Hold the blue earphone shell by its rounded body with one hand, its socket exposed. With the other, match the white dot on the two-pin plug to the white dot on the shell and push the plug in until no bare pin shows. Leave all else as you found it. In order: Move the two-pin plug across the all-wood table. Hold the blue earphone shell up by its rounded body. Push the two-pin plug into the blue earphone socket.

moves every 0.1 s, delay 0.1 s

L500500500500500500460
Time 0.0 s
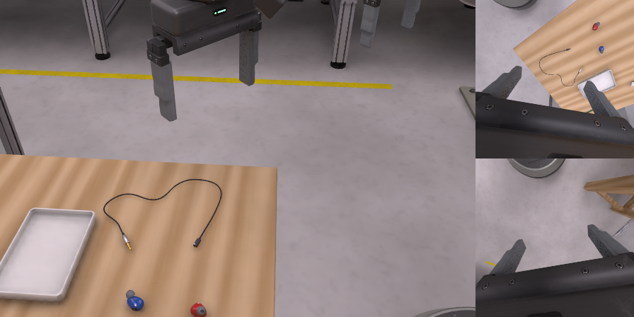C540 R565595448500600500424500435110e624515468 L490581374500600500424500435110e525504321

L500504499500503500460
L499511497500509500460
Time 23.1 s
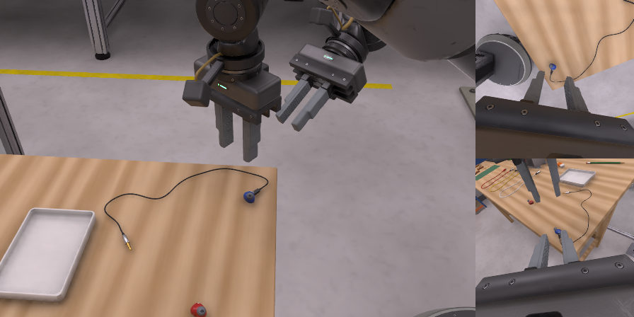C540 R517609400438547437430503571021e610582482 L499607381502600503428500569036e514516322

done
